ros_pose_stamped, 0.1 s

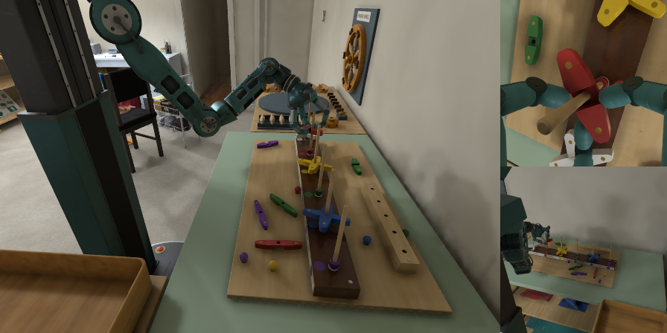R 585 144 120, 38 -25 -89, -86 26 -44, 31, tips 0 -23 136, 21 12 136, -20 12 135. Base. Camera 476 -694 476, -10 85 -51, 99 11 -1
pose: {position: {x: 0.5847, y: 0.1441, z: 0.1201}, orientation: {x: -0.568, y: 0.789, z: -0.219, w: 0.081}}
gripper: {position: 0.0306}
thumb: {thumb_x: 0.0000, thumb_y: -0.0231, thumb_z: 0.1358}
index: {index_x: 0.0212, index_y: 0.0122, index_z: 0.1359}
middle: {middle_x: -0.0200, middle_y: 0.0116, middle_z: 0.1349}
base: {forward: 0.0000, left: 0.0000, turn_left: 0.000}

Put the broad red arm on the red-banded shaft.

pose: {position: {x: 0.5844, y: 0.1442, z: 0.1189}, orientation: {x: -0.573, y: 0.795, z: -0.186, w: 0.069}}
gripper: {position: 0.0155}
thumb: {thumb_x: 0.0000, thumb_y: -0.0220, thumb_z: 0.1348}
index: {index_x: 0.0182, index_y: 0.0103, index_z: 0.1349}
middle: {middle_x: -0.0187, middle_y: 0.0109, middle_z: 0.1348}
